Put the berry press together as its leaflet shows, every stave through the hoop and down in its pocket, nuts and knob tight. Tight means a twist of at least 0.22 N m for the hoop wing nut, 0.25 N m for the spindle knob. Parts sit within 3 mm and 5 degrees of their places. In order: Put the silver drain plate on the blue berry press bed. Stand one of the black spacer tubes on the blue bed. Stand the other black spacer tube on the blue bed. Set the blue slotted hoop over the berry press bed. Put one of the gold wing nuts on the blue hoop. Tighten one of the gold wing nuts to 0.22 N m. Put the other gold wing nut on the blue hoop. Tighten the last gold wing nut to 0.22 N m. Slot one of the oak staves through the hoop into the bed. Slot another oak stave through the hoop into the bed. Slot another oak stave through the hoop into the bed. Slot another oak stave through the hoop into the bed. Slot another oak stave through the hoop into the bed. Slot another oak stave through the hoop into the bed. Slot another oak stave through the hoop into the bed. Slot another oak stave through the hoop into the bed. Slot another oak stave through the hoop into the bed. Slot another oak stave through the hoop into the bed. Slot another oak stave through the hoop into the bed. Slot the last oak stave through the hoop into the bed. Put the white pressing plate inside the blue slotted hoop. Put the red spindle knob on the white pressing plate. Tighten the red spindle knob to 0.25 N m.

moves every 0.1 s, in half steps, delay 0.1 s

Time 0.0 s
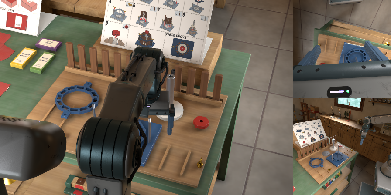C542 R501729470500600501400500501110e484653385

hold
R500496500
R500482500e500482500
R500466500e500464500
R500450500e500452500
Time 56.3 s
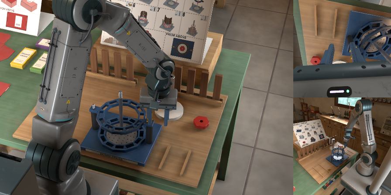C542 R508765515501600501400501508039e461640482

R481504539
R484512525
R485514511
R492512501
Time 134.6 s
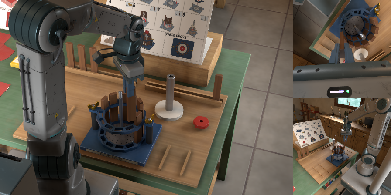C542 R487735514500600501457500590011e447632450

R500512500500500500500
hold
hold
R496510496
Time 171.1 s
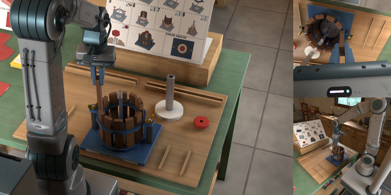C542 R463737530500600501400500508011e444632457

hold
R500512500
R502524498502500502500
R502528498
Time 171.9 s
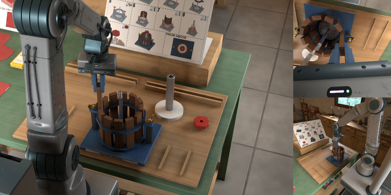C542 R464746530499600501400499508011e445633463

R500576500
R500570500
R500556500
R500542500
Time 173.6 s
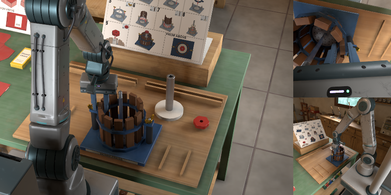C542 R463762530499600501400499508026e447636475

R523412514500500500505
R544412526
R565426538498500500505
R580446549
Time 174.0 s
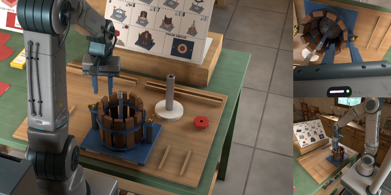C542 R470743534500600502400499508040e447634465

R592472556500500500504
R599490559e526522570
R600504557500500498503
R597512558
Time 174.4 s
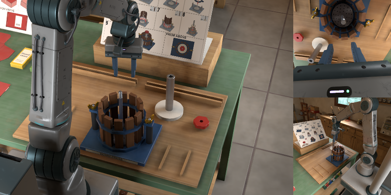C542 R486737543499600501400499508044e450636474

R599518559500500498504
R599522559
R594532554500500500500
R588542552
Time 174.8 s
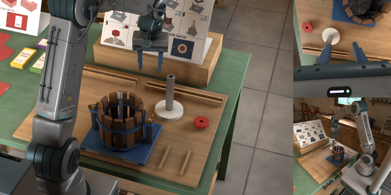C542 R506740555500600501400500508051e459644490

R571548542500500498503
R546548528
R521536514
R508518505
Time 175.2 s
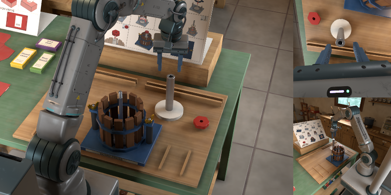C542 R521749564500600500400500508054e469654502

hold
hold
hold
hold
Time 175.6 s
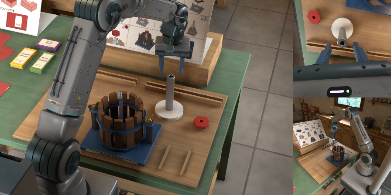C542 R522752564501600501400501508054e470656503

R500514500
R498528500
R498540500
R500540500
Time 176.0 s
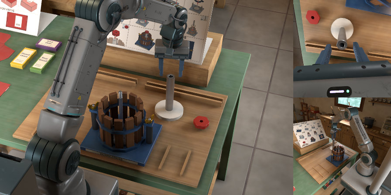C542 R521756564501600500400501508054e471657504

R500538500
R500532500
R500522500
hold
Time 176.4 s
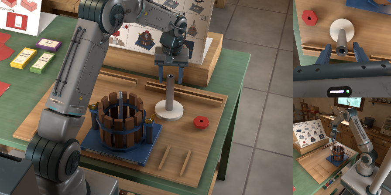C542 R521763564501600500400501508054e472659506

R500502500
R500500500500500500464
hold
hold
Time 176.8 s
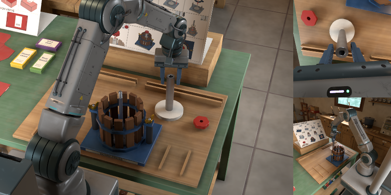C542 R522763564501600500400501508028e472660507

hold
R500494500
R498474498
R498448498
R496416498
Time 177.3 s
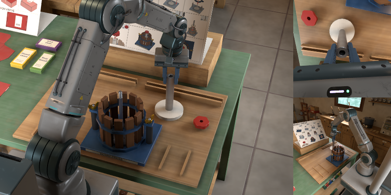C542 R521761564501600500400501508027e471658505

R494396496
R491384491
R483384485
R476388480
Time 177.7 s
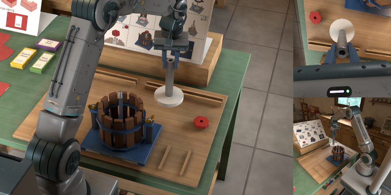C542 R520743563501600500400501508027e468652499

R468392473
R457400462
R446410453
R435426442
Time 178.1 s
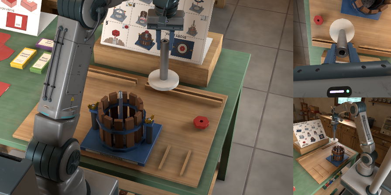C542 R514721558501600500400501508027e461644489

R425440435
R418456429
R414466428
R416474429
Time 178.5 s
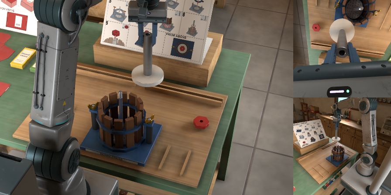C542 R499708545501600501400501508027e452636471

R420482431
R435494442
R451504460
R475506482
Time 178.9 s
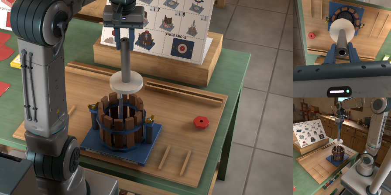C542 R482705530501600501400501508027e444632451

R493502493
hold
hold
R500510500
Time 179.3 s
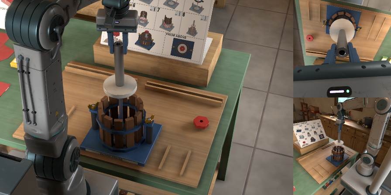C542 R480706529501600500400501508027e444632449

R500520502
R500522502
R500514500
R500510498
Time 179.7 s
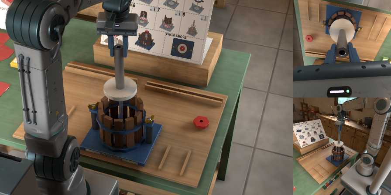C542 R480709529501600500400501508027e444632450

R500510500
R500506500
hold
hold
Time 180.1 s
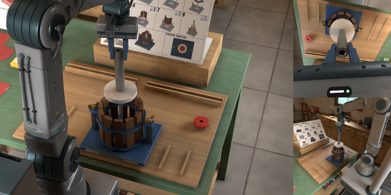C542 R480711529501600500400501508027e444632451

hold
hold
R500522500
R500548500
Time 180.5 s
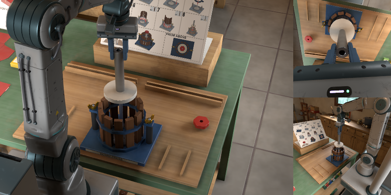C542 R480713529501600501400501508027e445632451

R500576500
R500590500
R500598500
R500600500
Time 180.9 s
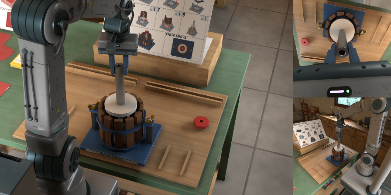C542 R480728529501600501400501508027e446632455

R500598500
R500596498
R500580498
R500562498
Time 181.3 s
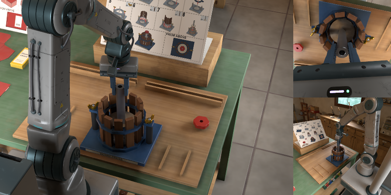C542 R480748529501600501400501508027e449634466

R500542500
R500528500
R500514500
hold
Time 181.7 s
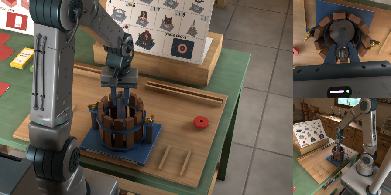C542 R480757529501600500400501508027e451636473

hold
hold
R500500500500500500515
hold
hold
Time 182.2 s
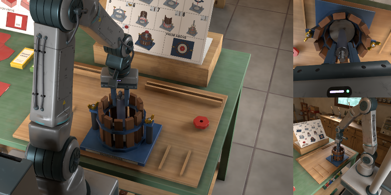C542 R480757529501600501400501508040e451636474

hold
R500498500
R500478500
R500454500
R502432498500500500503
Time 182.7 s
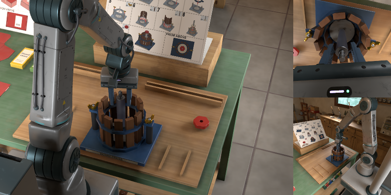C542 R480754529501600501400501508042e450635471

R508420501500500500509
R524410506
R545412512500500500507
R573450518
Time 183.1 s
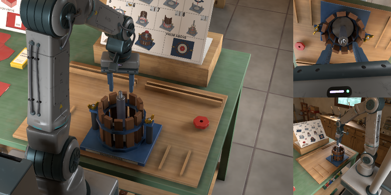C542 R482740530501600501400501508051e448633463

R594494524498500502504
R600536527
R598556524500500500503
R590570522e545534580
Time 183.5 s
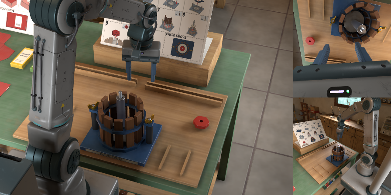C542 R501737534500600500400500508065e456637475

R587574521502500498503
R583580521
R581580519500500498503
R581582519
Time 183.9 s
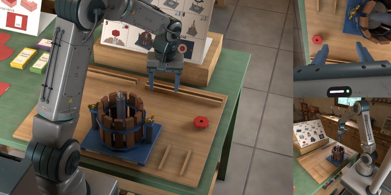C542 R517750538500600500400500508068e464643487

R581582521500500500503
R579582521
R579582521502500498503
R575582520502500498500
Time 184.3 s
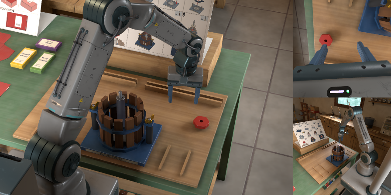C542 R535769542500600500400500508077e481659501

R569580518
R553568513
R535552509
R518528506
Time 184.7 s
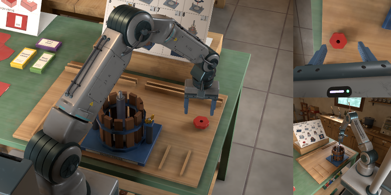C542 R548784545500600500400500508077e492672506

hold
hold
hold
hold
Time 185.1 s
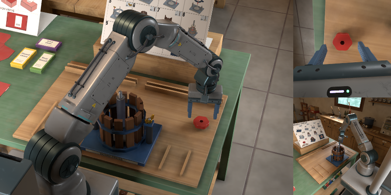C542 R550786546500600501400500508077e493673506

R500518500
R498536500
R498548500
R500542502
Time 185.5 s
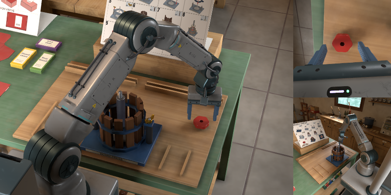C542 R549791546500600501400500508077e494676508

R500528502
hold
R500502500
hold
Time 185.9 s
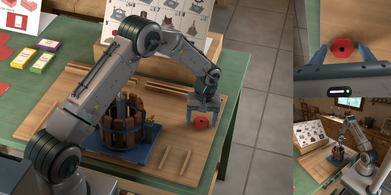C542 R549796546500600501400500508077e495679509

R500500500500498500469
hold
R500500500500500500500
hold
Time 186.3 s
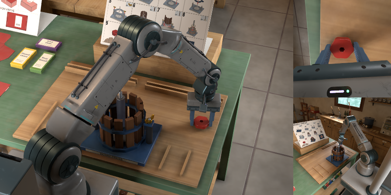C542 R549796546500600501400500507054e495679508

R496486498
R488464497
R474436494500498500500
R459416490500496500500
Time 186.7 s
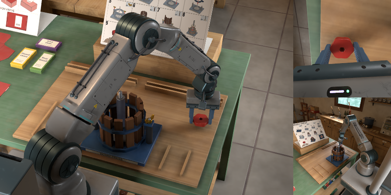C542 R548791546500600501400500508054e494676508

R445404485500494500500
R435402482
R429404482498496500500
R425408482498494502500e427430458
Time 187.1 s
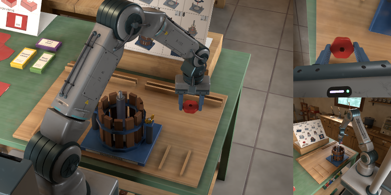C542 R536772543501600501400501505054e484661501

R419414479498494502500
R413420479500494502500
R410426476500496500500
R404432474500496500500
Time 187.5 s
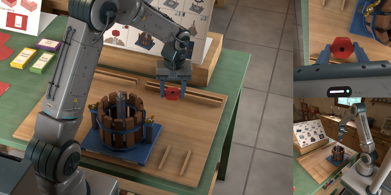C542 R520755539501600501400501500054e469647491

R398440473498496500500
R394448473498494502500
R394454473
R394458473500494502500
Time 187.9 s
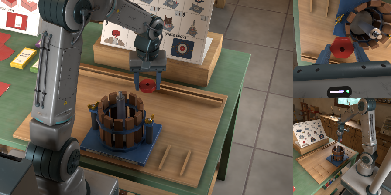C542 R499743534501600501400501497054e456637476

R406470476
R427486482498496500500
R455498490
R480500496500498502500
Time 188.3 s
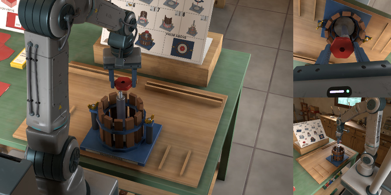C542 R481738529501600500400501494054e448633463

hold
hold
hold
R500512502
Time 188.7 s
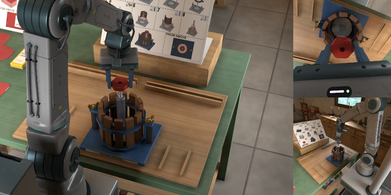C542 R480738529500600501400500494054e447633462

R500522502
R500522502
R500514500
R500512500
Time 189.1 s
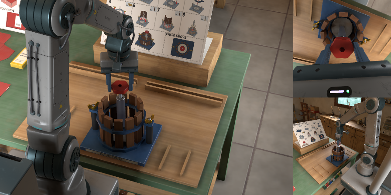C542 R480742529500600501400500494054e448633464

R500516500
R500520500
R500520498
R500514498
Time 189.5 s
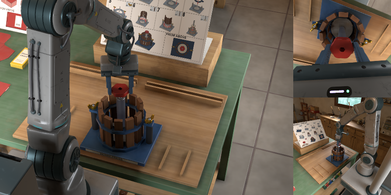C542 R480746529500600501400500494054e448634466

hold
hold
R500502500500500498516
hold
hold
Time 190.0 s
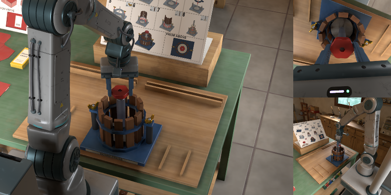C542 R480747529500600501400500494068e449634467

R502500500500500500500
R502498500498500500500
R500492498492500501500
R501486494486500505500
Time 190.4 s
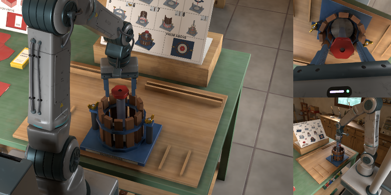C542 R480747529501600500400501494070e449634467

R501480490477498508500
R505476490471498508500
R512482497475500506500
R523492508486500503500
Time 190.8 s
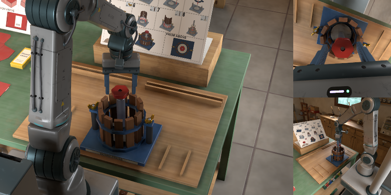C542 R481742527496599484400495493070e450636473

R532504523494500501500
R537510533
R544510522
R552506500
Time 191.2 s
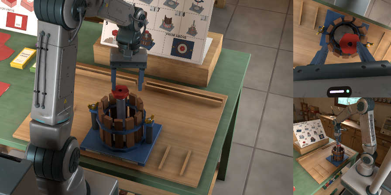C542 R486743531494598479400493494071e453638479

R544506474
R528506454
R500506448
R476506452
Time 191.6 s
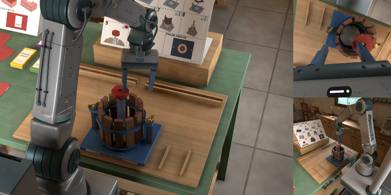C542 R494743528494598480400492494070e455638479

R456506474
R448506498
R456508526
R472508546
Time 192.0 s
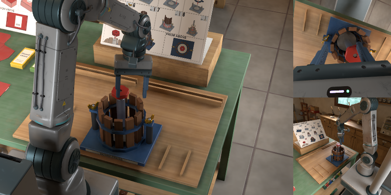C542 R487743522494598480400493494070e452636473

R500508552
R524508546
R544506524
R552506502
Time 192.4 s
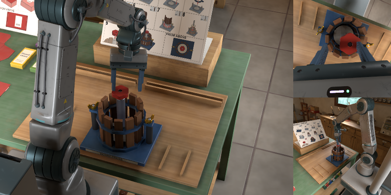C542 R486743531494598479401492493071e453638479

R546506474
R528506456
R502506448
R476506454
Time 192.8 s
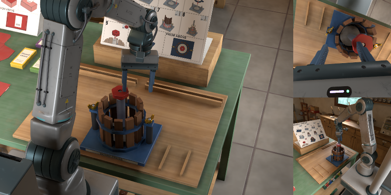C542 R494743527494598480400492494070e455638477

R456506474
R448506498
R458506527
R472506544
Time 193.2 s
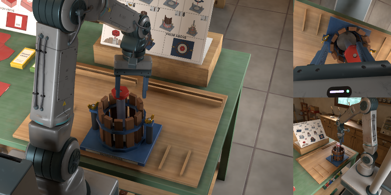C542 R487743522494598480400493494070e452636473

R500506550
R524506546
R544506526
R552506502
